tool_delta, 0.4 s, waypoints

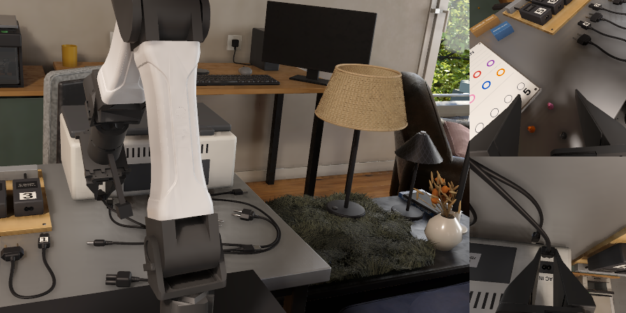R -217 428 935, -26 74 62, -92 1 -40, 18. L -738 391 507, 25 58 78, 92 12 -38, 75. Camera 1270, 3 34 94, 100 -8 0

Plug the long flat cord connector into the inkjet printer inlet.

R495498505502500502490
